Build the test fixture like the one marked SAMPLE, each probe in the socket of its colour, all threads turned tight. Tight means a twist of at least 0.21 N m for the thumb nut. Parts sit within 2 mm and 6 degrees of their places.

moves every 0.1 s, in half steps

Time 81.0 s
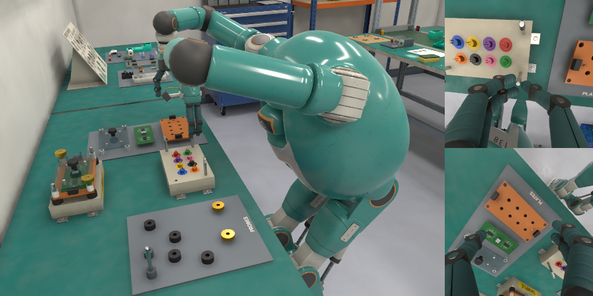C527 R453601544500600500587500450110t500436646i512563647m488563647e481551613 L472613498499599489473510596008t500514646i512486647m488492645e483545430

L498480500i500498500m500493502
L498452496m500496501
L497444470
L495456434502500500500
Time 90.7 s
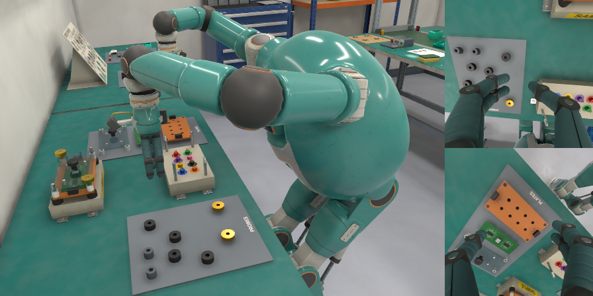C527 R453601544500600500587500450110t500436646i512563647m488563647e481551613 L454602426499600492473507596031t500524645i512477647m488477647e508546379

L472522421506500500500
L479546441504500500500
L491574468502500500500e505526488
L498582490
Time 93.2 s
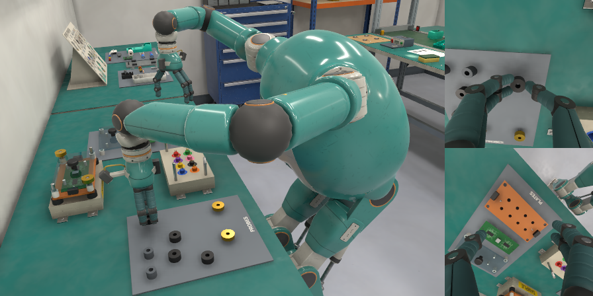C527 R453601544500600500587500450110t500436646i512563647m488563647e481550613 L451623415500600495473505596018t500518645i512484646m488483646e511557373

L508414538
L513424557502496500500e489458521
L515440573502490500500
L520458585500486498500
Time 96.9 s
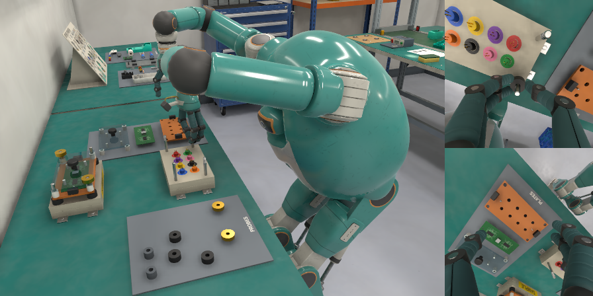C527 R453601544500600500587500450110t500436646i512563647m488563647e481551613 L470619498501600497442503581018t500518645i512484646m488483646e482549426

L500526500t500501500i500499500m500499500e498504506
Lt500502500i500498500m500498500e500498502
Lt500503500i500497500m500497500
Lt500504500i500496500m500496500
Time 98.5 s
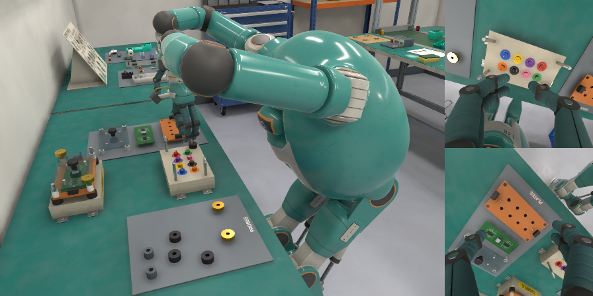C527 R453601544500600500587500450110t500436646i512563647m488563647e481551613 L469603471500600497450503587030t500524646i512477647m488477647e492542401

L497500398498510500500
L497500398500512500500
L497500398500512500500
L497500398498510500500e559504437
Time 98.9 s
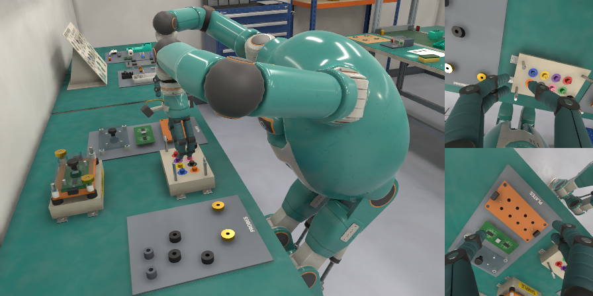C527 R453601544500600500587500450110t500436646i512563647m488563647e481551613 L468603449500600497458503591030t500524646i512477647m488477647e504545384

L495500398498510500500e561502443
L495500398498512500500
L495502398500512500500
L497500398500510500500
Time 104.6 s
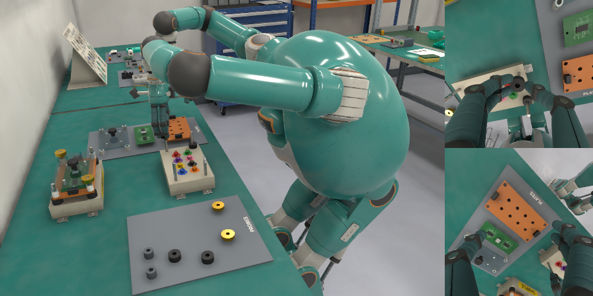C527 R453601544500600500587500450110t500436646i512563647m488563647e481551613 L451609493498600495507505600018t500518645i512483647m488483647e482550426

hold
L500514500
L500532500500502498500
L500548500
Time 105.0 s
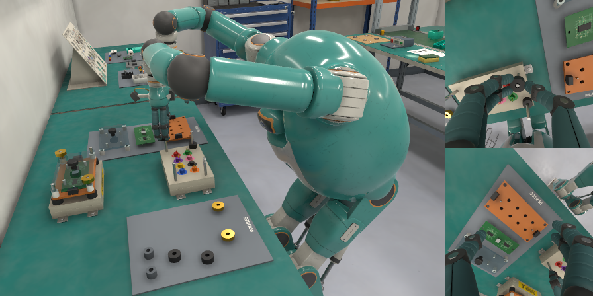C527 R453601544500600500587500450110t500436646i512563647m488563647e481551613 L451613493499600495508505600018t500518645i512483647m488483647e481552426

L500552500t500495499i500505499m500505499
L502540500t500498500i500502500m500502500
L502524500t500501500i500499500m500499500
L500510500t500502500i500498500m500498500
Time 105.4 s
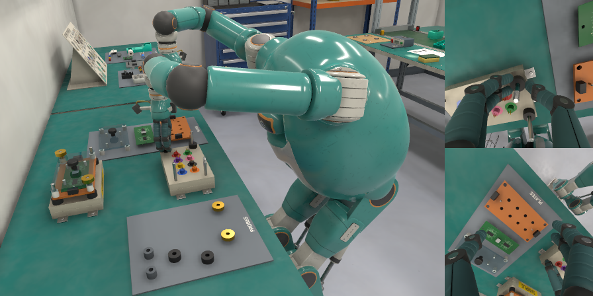C527 R453601544500600500587500450110t500436646i512563647m488563647e481551613 L451621493499600495508505600019t500518646i512483647m488482647e481556426

L500504500t500503499i500496499m500496499
Lt500504500i500495500m500495500
Lt500505500
Lt500503500i500497500m500497500
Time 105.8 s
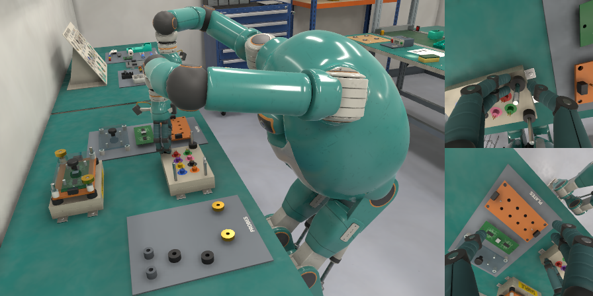C527 R453601544500600500587500450110t500436646i512563647m488563647e481551613 L451622493499600495508505600028t500523646i512478647m488478647e481557426

L500480500
L500452498
L498422494
L500406490500498500500
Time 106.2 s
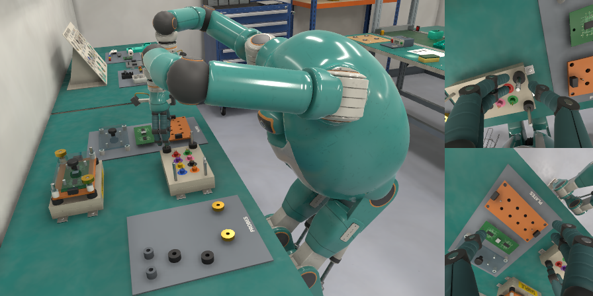C527 R453601544500600500587500450110t500436646i512563647m488563647e481551613 L451612492499600495508505600031t500524646i512476647m488476647e482552425

L506422466498496500500e517454473
L513458429498494500500e523466439
L518486405500490500500
L517496397500490500500
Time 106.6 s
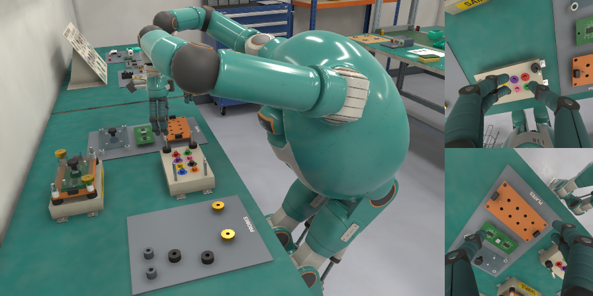C527 R453601544500600500587500450110t500436646i512563647m488563647e481551613 L453601479498600495503505600031t500524646i512476647m488476647e486544413

L517498395500490500500
L519500397500490498500
L519502397500490498500
L517502395500490500500
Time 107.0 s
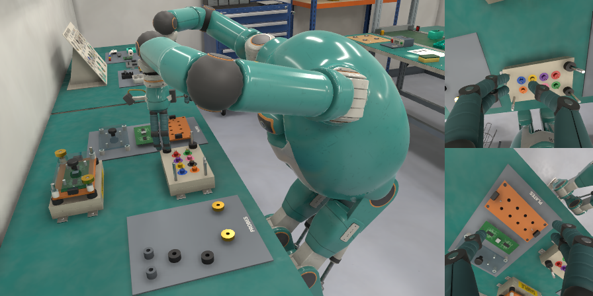C527 R453601544500600500587500450110t500436646i512563647m488563647e481551613 L457601456499600495495505600031t500524646i512476647m488476647e496545393

L517500395500490500500
L517500395500490498500e565496433
L517500397498490500500e567496439
L517498397498490500500
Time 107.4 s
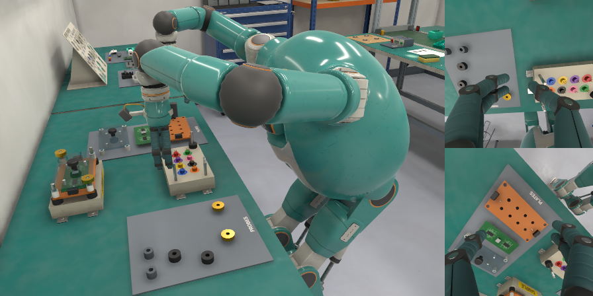C527 R453601544500600500587500450110t500436646i512563647m488563647e481551613 L461601433499600495488504599031t500524646i512476647m488476647e510546378

L517500395500490500500
L517500397500490500500
L517500397500490500500
L517500397500490500500
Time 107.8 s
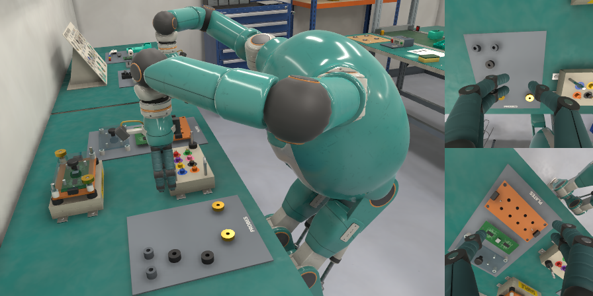C527 R453601544500600500587500450110t500436646i512563647m488563647e481551613 L464601410499600496480504598031t500524646i512476647m488476647e525548367

L515508401498490500500
L514522411498490500500e551506480
L511550435500492500500e535508486
L507580468
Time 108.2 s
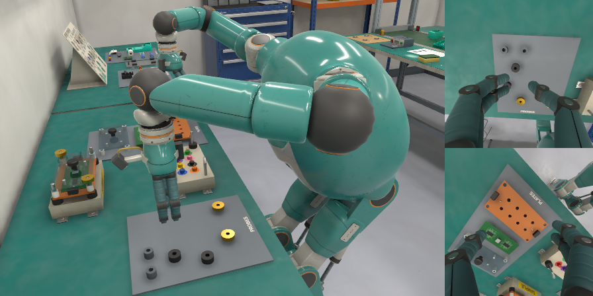C527 R453601544500600500587500450110t500436646i512563647m488563647e481551613 L467606391500600496473504596031t500524646i512476647m488476647e536549362

L501588488
L500576498
L500550500
L502520502
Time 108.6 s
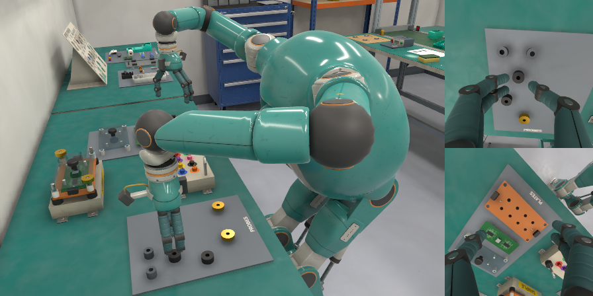C527 R453601544500600500587500450110t500436646i512563647m488563647e481551613 L468622389500600496473504596031t500524646i512476647m488476647e536554361

hold
hold
hold
hold
L498516498
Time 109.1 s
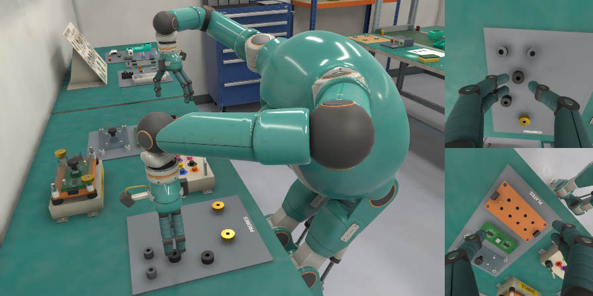C527 R453601544500600500587500450110t500436646i512563647m488563647e481551613 L468623390500600496473504596031t500524646i512476647m488476647e536554361

L498532498
L500532500
L502524500t500495500i500505500m500504500
L502516500m500505500
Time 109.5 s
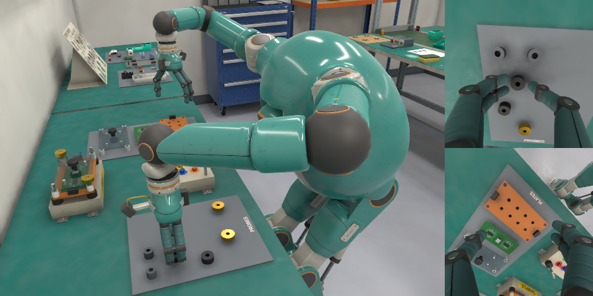C527 R453601544500600500587500450110t500436646i512563647m488563647e481551613 L468629389500600496473504596029t500523646i512477647m488477647e535557361

Lt500495500i500505500m500505500
Lt500495500i500505500m500505500
Lt500495500i500505500m500505500
L500500500t500499500i500506500m500505500
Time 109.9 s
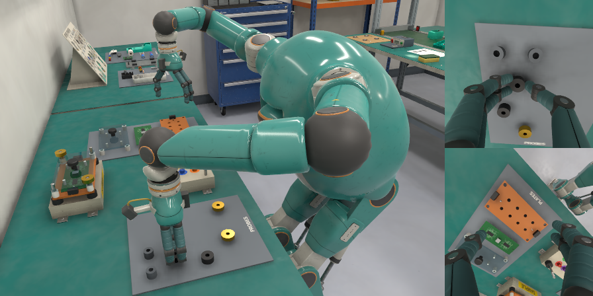C527 R453601544500600500587500450110t500436646i512563647m488563647e481551613 L468630389500600496473504596018t500518646i512483647m488482647e535557361

Lt500497499i500502499m500502499
L500496500t500494497i500503498m500504498
L500470502t500492497i500503498
L500438508t500492497i500505498m500505498
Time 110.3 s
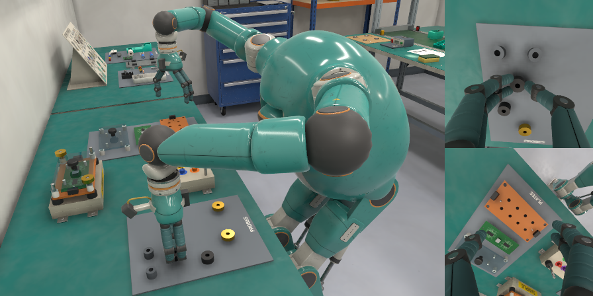C527 R453601544500600500587500450110t500436646i512563647m488563647e481551613 L468627390500600496473504596017t500517645i512483647m488483647e536556361

L503416524e502468506
L508412544500500498500
L511422566
L516440583
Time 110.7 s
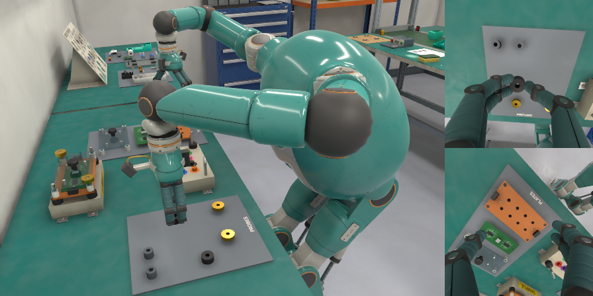C527 R453601544500600500587500450110t500436646i512563647m488563647e481551613 L469609399500600495473504596016t500517645i512484646m488483646e535550363

L518462595
L521478601
L521490605e447486528
L521498605e443486533
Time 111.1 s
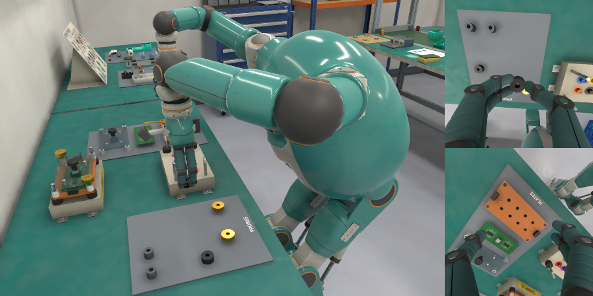C527 R453601544500600500587500450110t500436646i512563647m488563647e481551613 L474603420499600495473505596016t500517645i512484646m488483646e525547367

L521502607e436488541
L519502605e434486547
L519502603
L521504601
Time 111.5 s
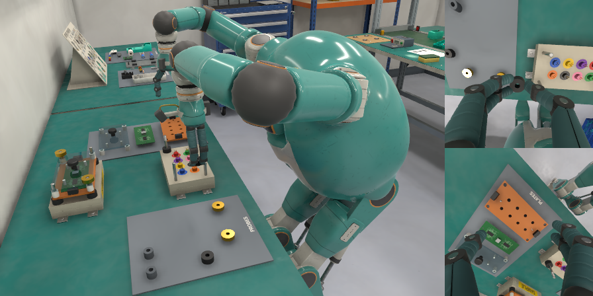C527 R453601544500600500587500450110t500436646i512563647m488563647e481551613 L478604444499600495473504596016t500517645i512484646m488483646e511544378

L516512581
L511516556
L505512528
hold
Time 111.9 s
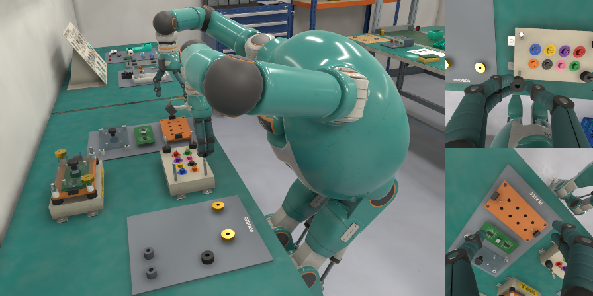C527 R453601544500600500587500450110t500436646i512563647m488563647e481551613 L481606457499600495473504596016t500517645i512484646m488483646e502544387

hold
hold
L500500500
hold
L500502500
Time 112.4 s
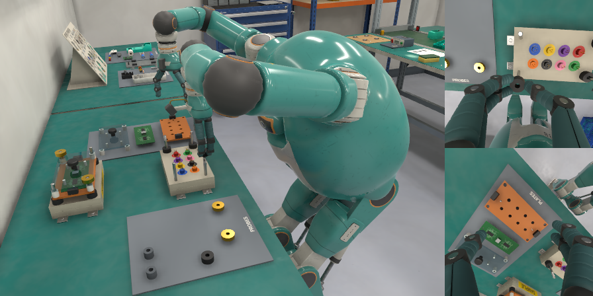C527 R453601544500600500587500450110t500436646i512563647m488563647e481551613 L481606457499600496473504596016t500517645i512484646m488483646e502544387

L500508500
L500512500
L500510500
L500508500
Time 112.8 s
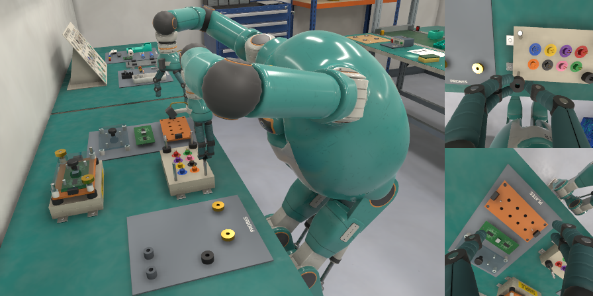C527 R453601544500600500587500450110t500436646i512563647m488563647e481551613 L481608457499600496473504596016t500517645i512484646m488483646e501545387

L502508500
L502506500
hold
hold
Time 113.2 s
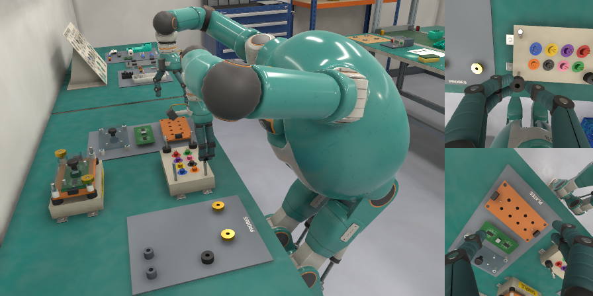C527 R453601544500600500587500450110t500436646i512563647m488563647e481551613 L481609457499600496473504596016t500517645i512484646m488483646e501546387

L498516500498500498500
L498532500
L500548500e492518500
L502552500t500495499i500504499m500504499
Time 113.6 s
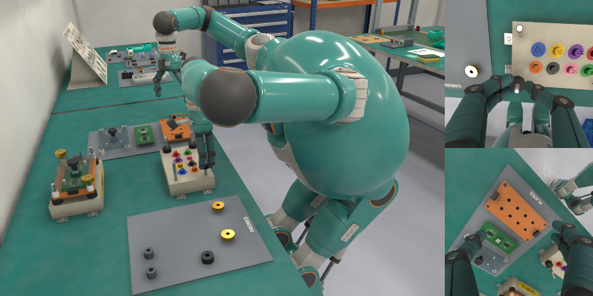C527 R453601544500600500587500450110t500436646i512563647m488563647e481551613 L481617457500600495473505596016t500517645i512484646m488483646e500549387

L502542500t500498500i500501500m500501500
L500524500t500501500i500499500m500499500
L500510500t500502500i500498500m500498500
Lt500503500i500496500m500497500
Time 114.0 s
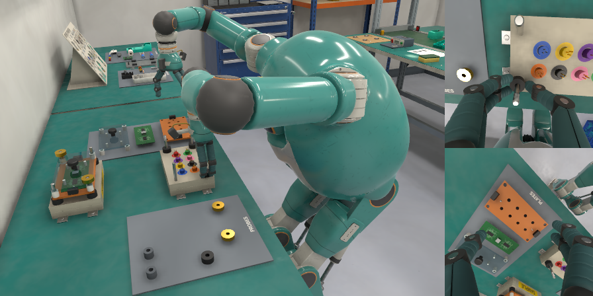C527 R453601544500600500587500450110t500436646i512563647m488563647e481551613 L481622457500600495473505596020t500519646i512482647m488481647e498552387

Lt500504500i500495500m500496500
L500500500t500505500i500495500m500495500
Lm500497500
L500480500
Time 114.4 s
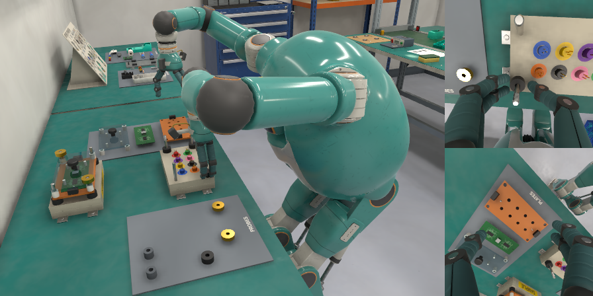C527 R453601544500600500587500450110t500436646i512563647m488563647e481551613 L481622457500600495473505596030t500524646i512477647m488477647e498552387

L500452498
L500426494
L499412486
L500432458e545464468
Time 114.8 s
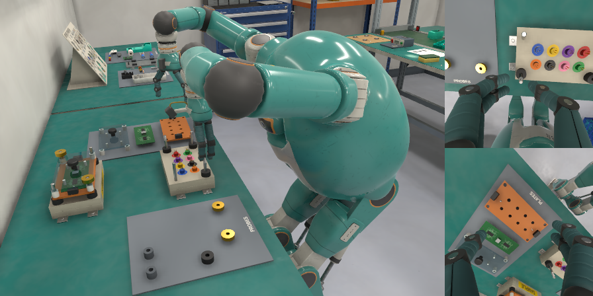C527 R453601544500600500587500450110t500436646i512563647m488563647e481551613 L481605455500600495473505596030t500524646i512477647m488477647e502545386

L504468422
L507492402
L505500398500500500500
L505500400
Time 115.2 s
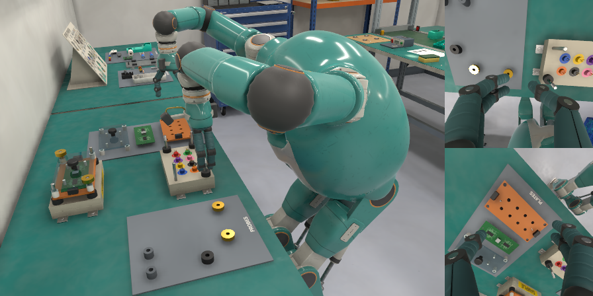C527 R453601544500600500587500450110t500436646i512563647m488563647e481551613 L482603433500600495473504596030t500524646i512477647m488477647e518545372

L505500402
L505500400500500500500e586504460
L505502398
L505500400500500502500
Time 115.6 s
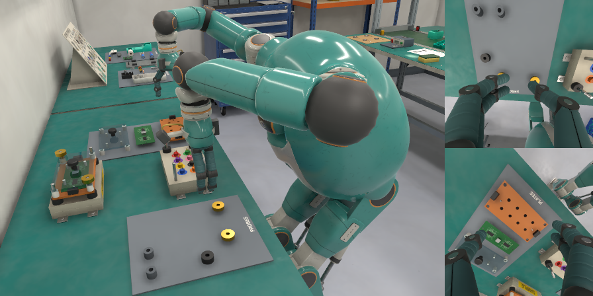C527 R453601544500600500587500450110t500436646i512563647m488563647e481551613 L483603411500600496473504596030t500524646i512477647m488477647e537546363

L503500400
L503504402
L504514406
L505544434
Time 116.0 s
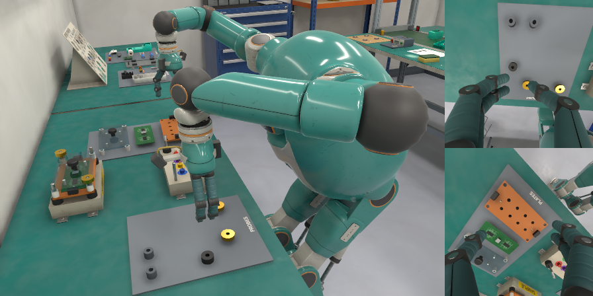C527 R453601544500600500587500450110t500436646i512563647m488563647e481551613 L484606390500600496473504596030t500524646i512476647m488477647e551548360

L502576466
L501584488
L500570498
L500544502
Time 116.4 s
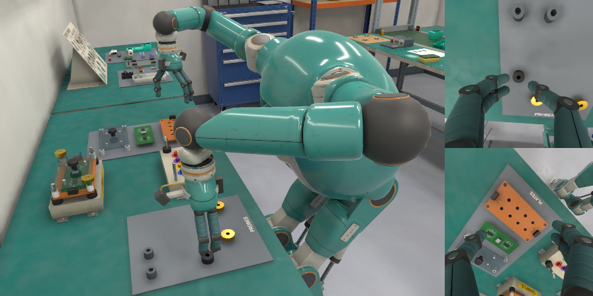C527 R453601544500600500587500450110t500436646i512563647m488563647e481551613 L484622387500600496473504596030t500524646i512476647m488477647e552552359

L500516502
hold
hold
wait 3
L500498498
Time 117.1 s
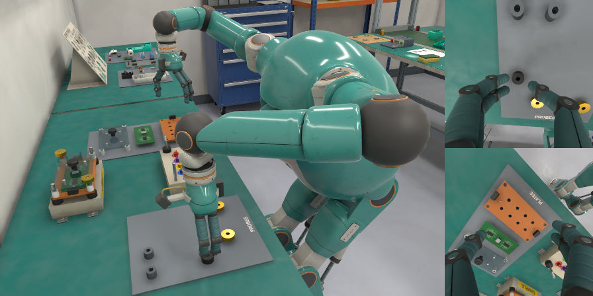C527 R453601544500600500587500450110t500436646i512563647m488563647e481551613 L484623388500600496473504596030t500524646i512476647m488477647e552552358

hold
hold
L500516500
L500532500
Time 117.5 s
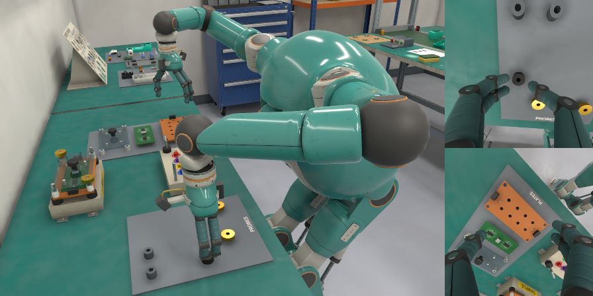C527 R453601544500600500587500450110t500436646i512563647m488563647e481551613 L484625387500600495473504596030t500524646i512476647m488477647e552552358

L500534500e492502500
L500526500t500495500i500504500m500505500
L498514500t500494500i500505500
L500508500t500494500i500505500m500505500
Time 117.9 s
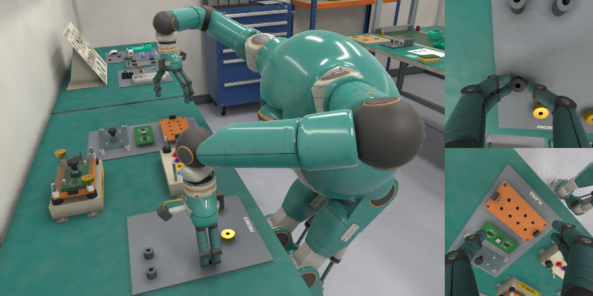C527 R453601544500600500587500450110t500436646i512563647m488563647e481551613 L484630387500600495473504596022t500520646i512480647m488481647e551553358

Lt500494500i500505500m500506500
Lt500499500i500505500m500501500
Li500505500
Lt500496498i500502499m500503499
L500494500t500492497i500502498m500506498
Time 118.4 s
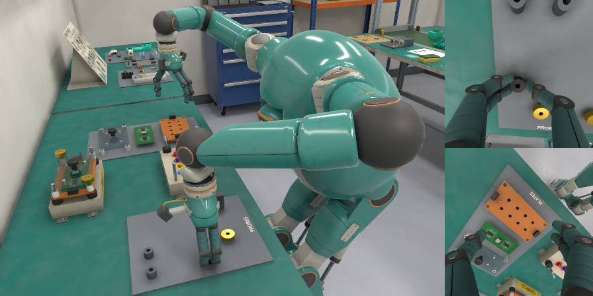C527 R453601544500600500587500450110t500436646i512563647m488563647e481551613 L484630387500600495473504596019t500519646i512484647m488482647e551553358

L498468502
L496440508t500494498i500503499
L491420522
L486412539
